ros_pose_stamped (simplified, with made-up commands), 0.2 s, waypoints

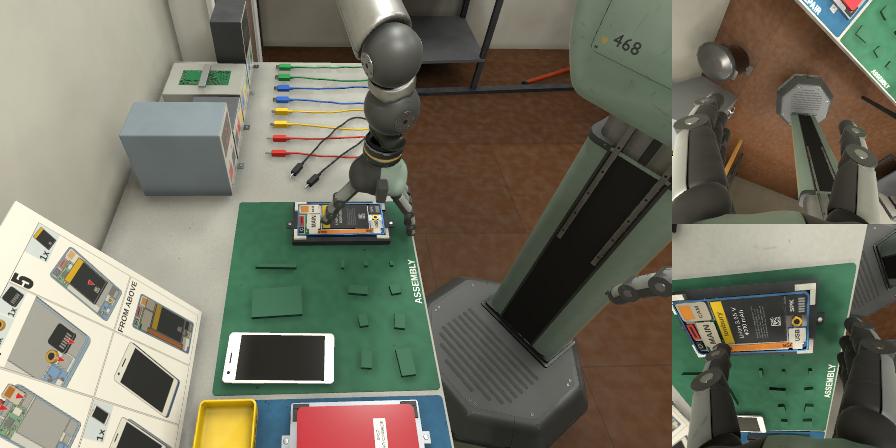R 394 -209 42, 4 -2 -100, -84 54 -5, 126, tips 0 -74 146, 23 74 146, 0 73 147, -23 73 147. L 367 222 255, 0 0 -100, 0 -100 0, 126, tips 0 76 145, 23 -74 147, 0 -74 147, -23 -74 147. Base. Camera 744 167 625, -38 -52 -76, -82 56 3
right_pose: {position: {x: 0.3944, y: -0.2086, z: 0.0422}, orientation: {x: -0.481, y: 0.877, z: -0.021, w: 0.012}}
right_gripper: {position: 0.1261}
right_thumb: {thumb_x: 0.0000, thumb_y: -0.0744, thumb_z: 0.1456}
right_index: {index_x: 0.0230, index_y: 0.0744, index_z: 0.1461}
right_middle: {middle_x: 0.0000, middle_y: 0.0729, middle_z: 0.1469}
right_ring: {ring_x: -0.0230, ring_y: 0.0734, ring_z: 0.1465}
left_pose: {position: {x: 0.3667, y: 0.2224, z: 0.2548}, orientation: {x: 1.000, y: 0.001, z: -0.001, w: 0.000}}
left_gripper: {position: 0.1261}
left_thumb: {thumb_x: 0.0000, thumb_y: 0.0757, thumb_z: 0.1449}
left_index: {index_x: 0.0230, index_y: -0.0740, index_z: 0.1466}
left_middle: {middle_x: 0.0000, middle_y: -0.0740, middle_z: 0.1466}
left_ring: {ring_x: -0.0230, ring_y: -0.0740, ring_z: 0.1466}
base: {forward: 0.0000, left: 0.0000, turn_left: 0.000}

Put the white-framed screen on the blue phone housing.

right_pose: {position: {x: 0.4519, y: -0.1803, z: 0.0422}, orientation: {x: -0.629, y: 0.778, z: -0.009, w: 0.009}}
right_gripper: {position: 0.0997}
right_thumb: {thumb_x: 0.0000, thumb_y: -0.0601, thumb_z: 0.1452}
right_index: {index_x: 0.0230, index_y: 0.0555, index_z: 0.1465}
right_middle: {middle_x: 0.0000, middle_y: 0.0549, middle_z: 0.1468}
right_ring: {ring_x: -0.0230, ring_y: 0.0559, ring_z: 0.1467}
left_pose: {position: {x: 0.3668, y: 0.2225, z: 0.2546}, orientation: {x: 1.000, y: 0.001, z: 0.000, w: 0.000}}
base: {forward: 0.0005, left: 0.0001, turn_left: 0.001}
